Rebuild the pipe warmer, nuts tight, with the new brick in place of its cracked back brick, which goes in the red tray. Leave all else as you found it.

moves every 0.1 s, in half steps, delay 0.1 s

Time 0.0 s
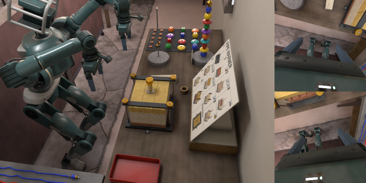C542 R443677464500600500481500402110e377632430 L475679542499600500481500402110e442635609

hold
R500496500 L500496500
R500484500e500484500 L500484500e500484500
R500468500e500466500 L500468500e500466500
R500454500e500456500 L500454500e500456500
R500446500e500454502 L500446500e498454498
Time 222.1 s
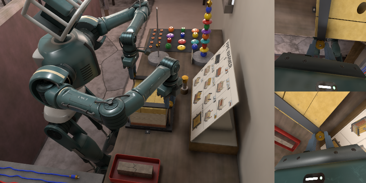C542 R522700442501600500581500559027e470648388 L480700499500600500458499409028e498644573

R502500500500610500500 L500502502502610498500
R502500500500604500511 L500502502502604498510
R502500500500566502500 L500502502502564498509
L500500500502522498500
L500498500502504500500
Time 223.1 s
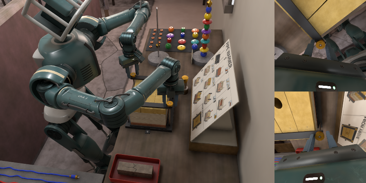C542 R523700442500600500600500505038e470647388 L480700500500600500416500446037e499645572

R500500502500390500500 L502500500498390500500
R500500500500390498500 L500500500498390500500e496484501
R500500500500390498500 L500500500498390502500
R500500500500390500500 L500498500498390502500
R500500500500390500500 L500500500500388500500
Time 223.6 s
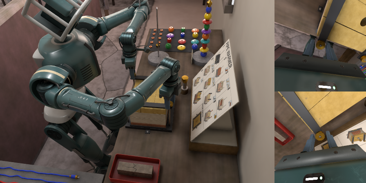C542 R523700442501600500546500589038e470648388 L480700499500600500504500400037e498642573

R500500500500390500500 L500500500500390500500e500488498
R500500500500390498500 L500500500498390500500
R500500500500390498500 L500500500498390500500e496484501
R500500500500390500500 L500500500498390500500
R500500498500390500500 L500498498498390500500
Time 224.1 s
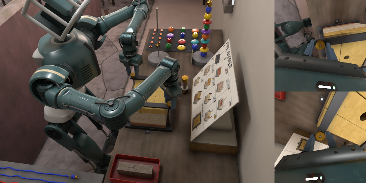C542 R523700442501600500446501584038e470649388 L480700500500600500588500453037e497639573

R500500500500388500500 L500500500500388502500e498486498
R500500500500390500500 L500500500500390502500
R500500500500390500500 L500500500498390500500
R500500500500390500500 L500500500498390500500e495486497
R500500500500390500500 L500500500500390500500
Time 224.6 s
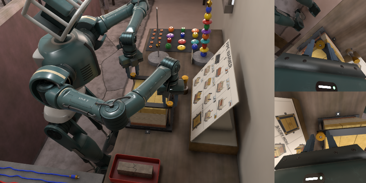C542 R523700442500600500400500495038e470650388 L480700499500600500585500553037e497636572

R500500500500388498500 L500500500500390500500
R500500500500390498500e500496498 L500500500498390500500e494482499
R500500500500390500500 L500500500498390500500
R500500500500390500500 L500500500500390500500
R500500500500390500500 L500500500500390502500
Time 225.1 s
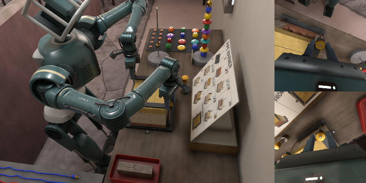C542 R523700442501600500453500412038e470650388 L480700500500600500497500600037e495631572

R500500500500390500500 L500500500498390502500e493482497
R500500500500396500500 L500500500498396500500
R500500500500434500500 L500500500500434500500
hold
L500500500
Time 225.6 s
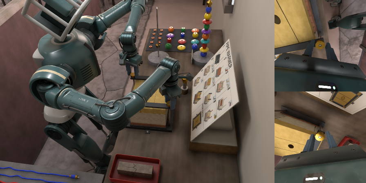C542 R523700442500600500541500409038e470651388 L480700499500600500420500560037e494628571

R500500500500500500480 L500500500500500500480
hold
hold
hold
hold
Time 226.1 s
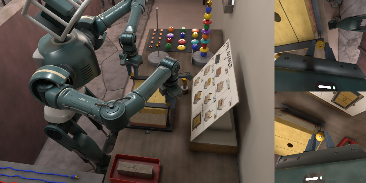C542 R523700443500600500542500409029e470651388 L480700500500600500419500558029e494628571

hold
R502500498500548500500 L500500500500548500500
R502500498500594500500 L500500500500594500500
R502500498500610500500 L500500500502608500500
R500500498500610500500 L500500500502608498500e504510501
R500500500500612502500 L500500500500610498500
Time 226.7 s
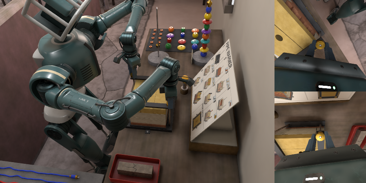C542 R523700442501600500489500401028e470651388 L480700499500600500461500592028e495631572

R500500500500612502500 L500500500502612500500
R502500500500610500500 L500500500502610500500
R502500500498610500500e500490502 L500500500502610500500e503508504
R502500500500610500500 L500500500502610500500
R502500500500612500500 L500500500502612500500
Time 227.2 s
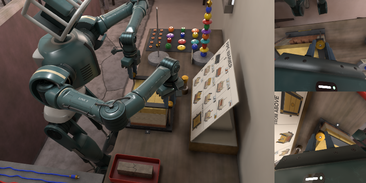C542 R522700442500600500409500460028e470650388 L480700499500600500560500580028e496634572

R502500500500612502500 L500500502502612498500
R502500502500612502500 L500500502502610498500
R502500502500612500500 L500500502502610498500e502506500
R502500500500610500500 L500500502502610500500
R504500499500610500500 L500500502502610498500
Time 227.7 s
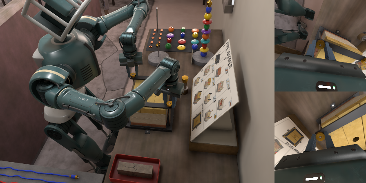C542 R522700442500600500420500560028e470650388 L480700499500600500599500488028e497638573

R504500499500610500500 L500500502502610498500
R504500499500610500500 L500500502502610498500e502510498
R504500499500612500500 L500500502502612498500
R504500499500612500500 L500500502502612500500
R504500499500612500500 L500500502502610500500e502508500
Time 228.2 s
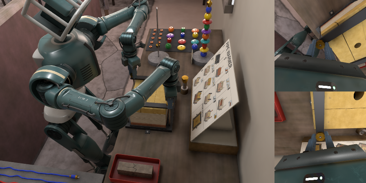C542 R522700442500600500511500599028e470649388 L480700499500600500539500408028e498642572

R504500499500610500500 L500500502502610500500
R504500499498610500500 L500500502502612500500
R504500497498612500500 L500500502502610500500e500504500
R504500497498612500500e498486500 L500500502502610500500
R504500497500610500500 L500500502502610498500
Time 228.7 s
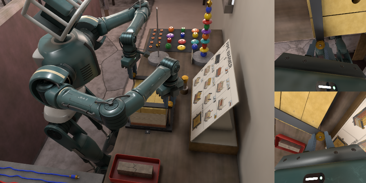C542 R522700443500600500591500541028e470649388 L480700499500600499440499420028e498645573

R504500497500604500510 L500500502502604498510
R502500498498566500500 L500500502504564499500
R500500500 L500500500502522500500
hold
R500500500500492500500 L500500500500492500500
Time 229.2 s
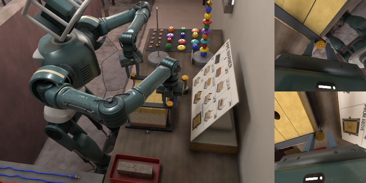C542 R523700442501600500596499472038e470646388 L480700500500600500403500477038e499646572

R500500500500454500500 L500500500500454500500
R500500500500412500500 L500500500500412500500
R500500500500394500500 L500500500500394500500e498484502
R500500500500390500500 L500500500498390500500
R500500500500388500500 L500500498498390500500
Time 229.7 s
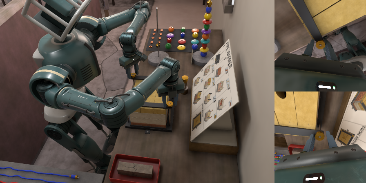C542 R523700442500600500597500525038e470647388 L480700500500600500428500430038e498645572

R500500500500388500500 L500500500498388500500
R500500500500390500500 L500500500500390500500e500488500
R500500500500390500500 L500500500500390500500
R500500500500390498500 L500500500498390500500e496484501
R500502500502390500500 L500500500498390500500
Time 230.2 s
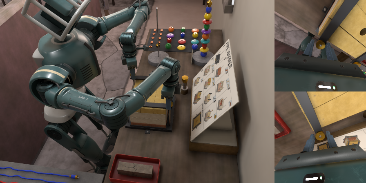C542 R523700442500600500526500597038e470648389 L480700499500600500525500403038e498642572

R500500500500390500500 L500498500498390500500
R500500500500390500500 L500500500498390502500
R498500500500390500500 L500500500498390500500e496484503
R500500500500390500500 L500500500498390500500
R500500500500390498500 L500500498500390500500
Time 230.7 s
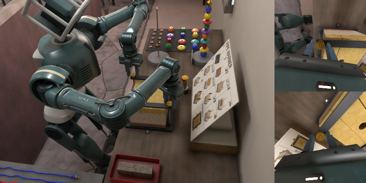C542 R523701442500600500430500571038e470650388 L480700500500600500596500473038e497639573

R500500500500390500500 L500500500500390500500
R500500500500388500500 L500500500498388500500e495484497
R500500500502390500500 L500500500498390500500
R500500500500390500500e500496500 L500500500498390500500
R502500500500390500500 L500500500498390500500
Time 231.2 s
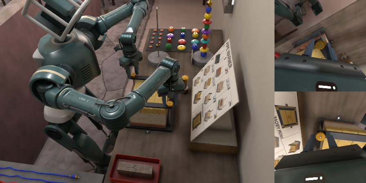C542 R523701442500600500403500475038e470651388 L480700500500600500572500569038e497635572

R502500502500388500500 L500500500498390502500e495484495
R500500500500390500500 L500500500498390502500
R500500500500390498500 L500500500500388500500
R500500500500388498500 L500500500500388500500e495480495
R500500500500388500500 L500500500498390500500
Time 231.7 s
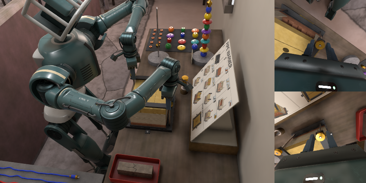C542 R523701442500600500473500404038e470651388 L480700500500600500476500597038e496632572

R500500498500398500500 L500498500498398500500
R500500500500436500500 L500500500500436502500
R500500500500478500500 L500500498500478500500
L500500500500496500500
R498500500500500500480 L500500500500500500479
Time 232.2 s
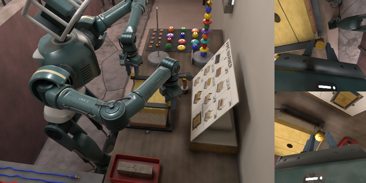C542 R523701442501600500542500409038e470651388 L480700499500600500419500559038e495628571

hold
R500500500
hold
hold
hold
R502500498500548500500 L500500500500546500500
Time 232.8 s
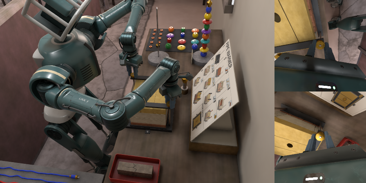C542 R522701442500600500542500409029e470651388 L480700499500600500419500558027e495628571

R502500498500594500500 L500500500502594500500e504510501
R502500498500610502500 L500500500502610500500
R502500500500612502500 L500500500502610500500
R502500500500612500500 L500500500502610500500
R502500500500612500500e500490500 L500500500502610498500e503508504
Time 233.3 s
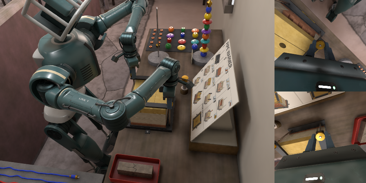C542 R522701442500600500468500405029e470651388 L480700499500600500482500598027e496632572

R502500500500612500500 L500500500502610498500
R502500500500612500500 L500500500502610498500
R502500500500612500500 L500500500502610500500
R502500500500612500500 L500500500502612500500
R502500500500612500500 L500500500502612498500e502504498
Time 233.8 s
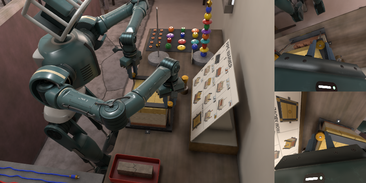C542 R522701442500600500402500479029e470650388 L480701499500600500575501566027e497636573

R502500500500612502500 L500500500502610498500
R502500500500614502500 L500500500502610498500
R502500500500612500500 L500500500502610498500
R504500499500612500500 L500500500502612498500
R504500499500612502500 L500500500502610498500e504510499
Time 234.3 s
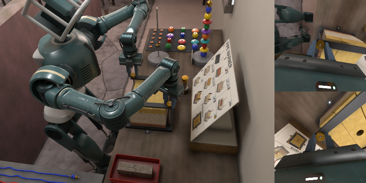C542 R522701442501600500433500574029e470650388 L480701499499600500595501468027e497639573

R504500499500612500500 L500500500500610498500
R504500499500612500500 L500500500500610498500
R504500499500612500500 L500500502502612498500e500504502
R504500499500614500500 L500500502502612500500
R504500499500614500500 L500500502502610500500
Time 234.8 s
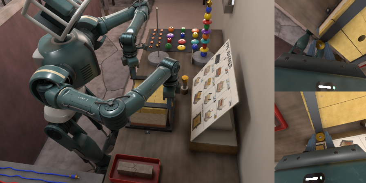C542 R522701442500600500530500595029e470649388 L480701499500600500519500402027e498642572

R504500499500614500500 L500500502502610500500
R504500497500612500500 L500500502502610500500e502508498
R504500497498612500500 L500500502502610498500
R504500497498612500500 L500500502502610498500
R504500497498604500500e498488500 L500500502502602498500
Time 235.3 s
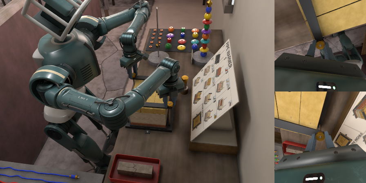C542 R522701443500600500598500521029e470649388 L480701499499600499425499434027e498646573

R502500498500566500500 L500500502502564498500
R502500498500526500500 L500500502502524498500
hold
hold
R502500498498500500510 L500500502502498498511
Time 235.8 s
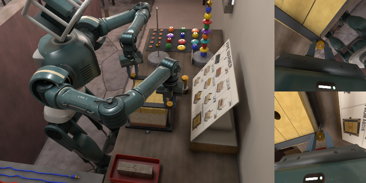C542 R522701443501600500596500472029e470647388 L480701499499600499402499478027e499648573

R502500498498500500509
hold
hold
R500500500500494500500 L500500500500492500500e499492496
R500500500500456500500 L500500500500458500500e500490498
